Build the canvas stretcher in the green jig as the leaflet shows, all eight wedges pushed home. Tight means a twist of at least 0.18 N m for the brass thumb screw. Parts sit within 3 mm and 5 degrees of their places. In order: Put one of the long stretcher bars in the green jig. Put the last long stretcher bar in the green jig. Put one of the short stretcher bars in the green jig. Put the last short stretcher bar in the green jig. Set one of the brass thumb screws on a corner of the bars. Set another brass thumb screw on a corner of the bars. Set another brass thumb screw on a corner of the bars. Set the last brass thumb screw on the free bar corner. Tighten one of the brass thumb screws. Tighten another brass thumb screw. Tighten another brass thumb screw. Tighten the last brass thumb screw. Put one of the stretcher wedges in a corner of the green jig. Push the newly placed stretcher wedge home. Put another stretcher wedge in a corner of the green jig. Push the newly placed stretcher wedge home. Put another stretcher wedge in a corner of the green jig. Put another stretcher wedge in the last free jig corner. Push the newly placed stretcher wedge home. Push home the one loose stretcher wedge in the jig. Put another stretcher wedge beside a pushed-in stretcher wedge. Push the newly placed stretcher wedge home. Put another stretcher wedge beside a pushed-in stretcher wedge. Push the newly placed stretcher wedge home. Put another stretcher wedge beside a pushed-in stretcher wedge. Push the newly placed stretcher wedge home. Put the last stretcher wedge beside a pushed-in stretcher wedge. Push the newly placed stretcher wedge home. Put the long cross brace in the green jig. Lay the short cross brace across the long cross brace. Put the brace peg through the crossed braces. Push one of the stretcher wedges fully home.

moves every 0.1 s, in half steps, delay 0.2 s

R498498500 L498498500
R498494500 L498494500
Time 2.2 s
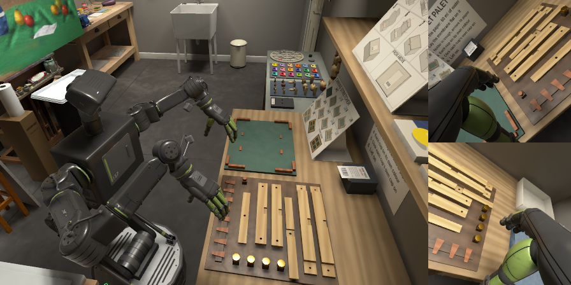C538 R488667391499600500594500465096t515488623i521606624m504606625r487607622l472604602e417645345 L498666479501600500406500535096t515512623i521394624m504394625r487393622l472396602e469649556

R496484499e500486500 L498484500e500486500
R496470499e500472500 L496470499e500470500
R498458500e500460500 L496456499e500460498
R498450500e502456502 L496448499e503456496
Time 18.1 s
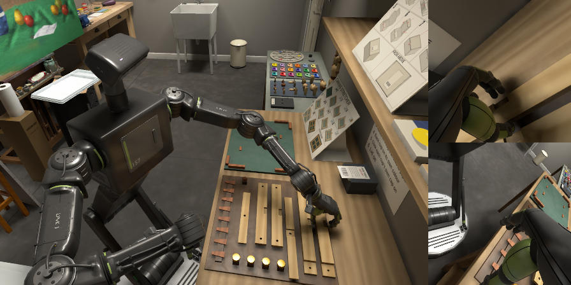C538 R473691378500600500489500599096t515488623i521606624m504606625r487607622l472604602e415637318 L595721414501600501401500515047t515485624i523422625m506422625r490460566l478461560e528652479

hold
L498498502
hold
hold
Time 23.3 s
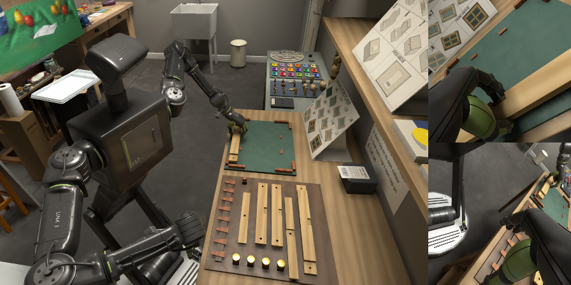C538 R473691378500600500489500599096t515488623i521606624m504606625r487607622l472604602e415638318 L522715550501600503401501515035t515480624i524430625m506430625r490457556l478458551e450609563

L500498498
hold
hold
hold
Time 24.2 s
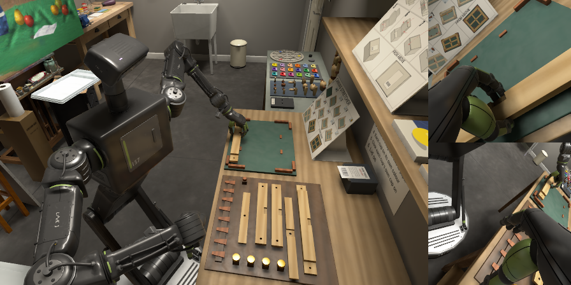C538 R473691378500600500489500599096t515488623i521606624m504606625r487607622l472604602e415638318 L523715549502600503401502516035t515480624i524430625m506430625r490457556l478458551e450610563

L499504494
L499502496498500500500
L498502498496500501500t500481496m500509497
L494502501
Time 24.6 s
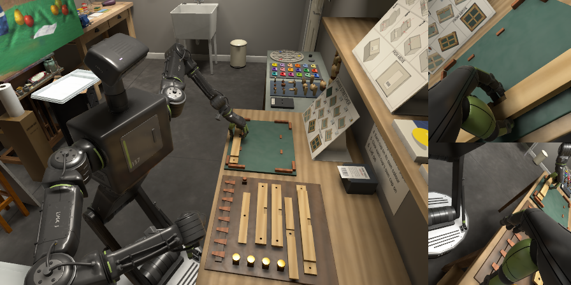C538 R473691378500600500489500599096t515488623i521606624m504606625r487607622l472604602e415638318 L523717549502600502401502516035t515480624i524430625m506430625r490457556l478458551e450613564

L489502502
L491504502
L496508499
L498512500
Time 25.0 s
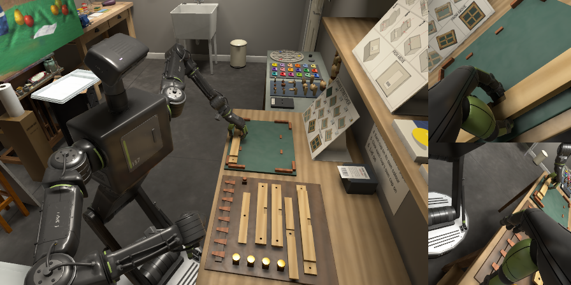C538 R473691378500600500489500599096t515488623i521606624m504606625r487607622l472604602e415638318 L522719549502600501401501516035t515480624i524430625m507430625r490457556l478458551e450614564

L500512500
hold
L498500498
hold
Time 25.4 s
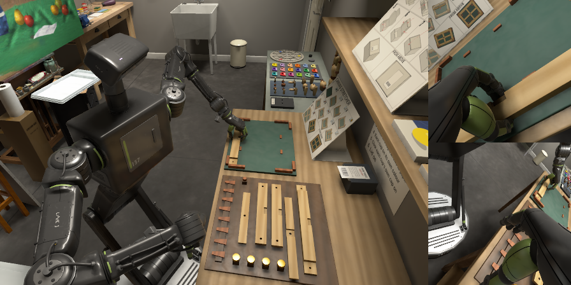C538 R473691378500600500490500599096t515488623i521606624m504606625r487607622l472604602e415638318 L522721549501600501401501516035t515480624i524430625m507430625r490457556l478458551e450616564

Lt501480495i499509498
Lt501485497i499507499m500507498
Lt500495499i500502499m500503499
L498498498t500501500i500499500m500499500
Lt500503500i500497500m500497500
Lt500505500i500495500m500495500
Lt500506500i500493500m500492500r500502504l500501504
Lt500503500i500495500m500495500r500501504l500501503
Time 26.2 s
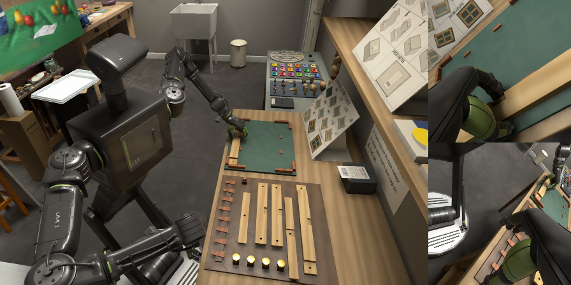C538 R473691378500600500489500599096t515488623i521606624m504606625r487607622l472604602e415638318 L522721549501600501401501516041t515483624i524426625m507427625r490457556l478458551e450616564

Lt500501500r500502507l501502505
Lt500499500l500500503
Lr500500503l500500503
L498496500t500499500r500500502l500500503
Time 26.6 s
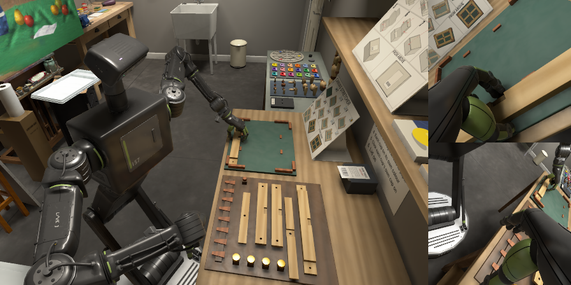C538 R473691378500600500489500599096t515488623i521606624m504606625r487607622l472604602e415638318 L522721549501600501401501516049t515486624i524422625m507421625r490459563l478460556e450616564

L498492500r500500502l500500502
L500486498
L500478498r500500502l501500501
L498468500
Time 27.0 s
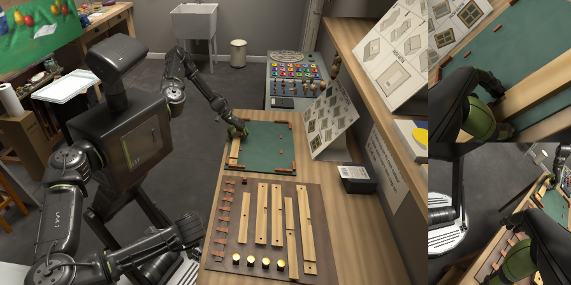C538 R473691378500600500489500599096t515488623i521606624m504606625r487607622l472604602e415638318 L522720549501600501401501516049t515485624i524422625m507421625r490459565l478460558e450615564

L498456500
L498444498l500501501
L498440498
L498444498
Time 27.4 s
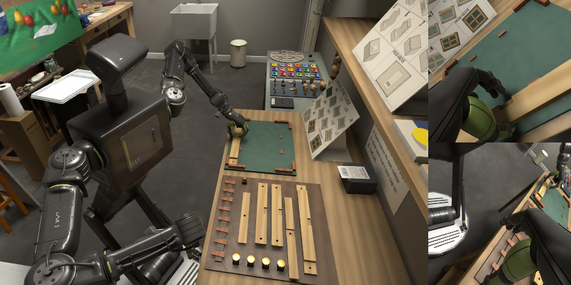C538 R473691378500600500489500599096t515488623i521606624m504606625r487607622l472604602e415638318 L522711549501600501401501516049t515485624i524422625m507421625r490459566l479460559e450606562

L500466498
L500488500
hold
L498498500
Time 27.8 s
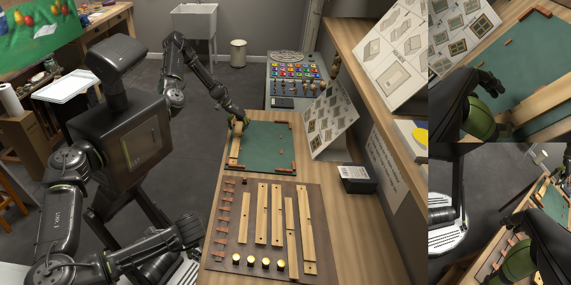C538 R473691378500600500489500599096t515488623i521606624m504606625r487607622l472604602e415638318 L522704549501600501401501516049t515485624i524422625m507421625r490459566l479461560e451598559

B500500499
B496504493
B489512483
B482521470
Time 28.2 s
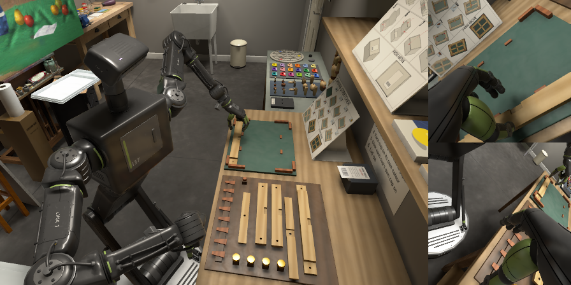C538 R473691378500600500490499600096t515488623i521606624m504606625r487607622l472604602e414638319 L522704549501600501401501517049t515485624i524422625m507421625r490459566l479461560e451598559

B475529457
B469536447
B465542439
B462547433
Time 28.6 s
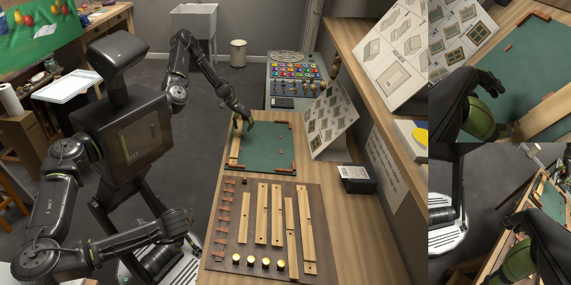C538 R462691387500600501502499600096t515488623i521606624m504606625r487607622l472604602e397638335 L532703550502600501404501529049t515485624i524422625m507421625r490459566l479461560e462598569

B460550428
B459551426
B459551426
B460549430
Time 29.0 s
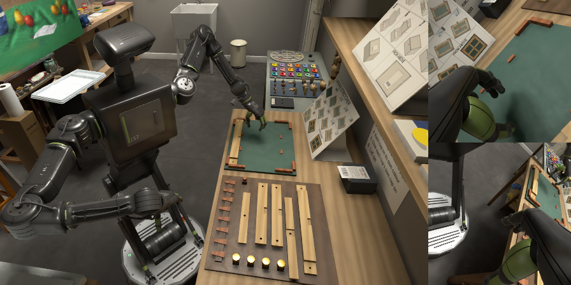C538 R447691406500600500523500597096t515488623i521606624m504606625r487607622l472604602e372638368 L550704550502600500412501548049t515485624i524422625m507421625r490459566l479461560e486598584

B463545435
B467540441
B472533450
B477526461
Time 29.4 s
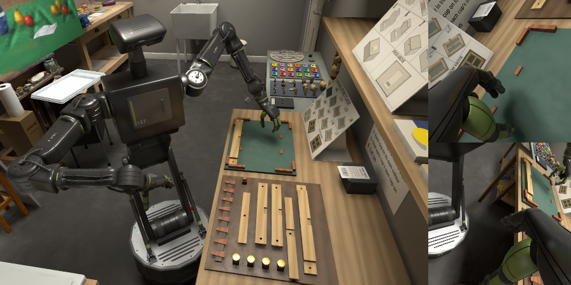C538 R437691427500600500542500591096t515488623i521606624m504606625r487607622l472604602e355638404 L566704548502600500424501565049t515485624i524422625m507421625r490459566l479461560e511598592

B484518473
B491510486
hold
hold
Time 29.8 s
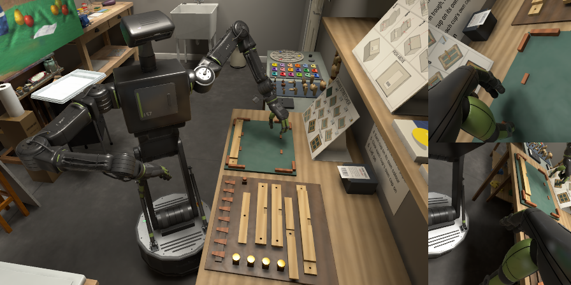C538 R433691436500600500550500586096t515488623i521606624m504606625r487607622l472604602e350638421 L573704545502600500430501571049t515485624i524422625m507421625r490459566l479461560e521598594

hold
hold
hold
hold
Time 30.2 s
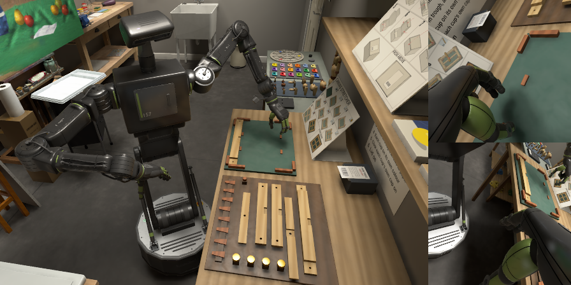C538 R433691435500600501550499587096t515488623i521606624m504606625r487607622l472604602e351638421 L573703544502600500430501571049t515485624i524422625m507421625r490459566l479461560e521598594

hold
hold
hold
L504498480500498500500
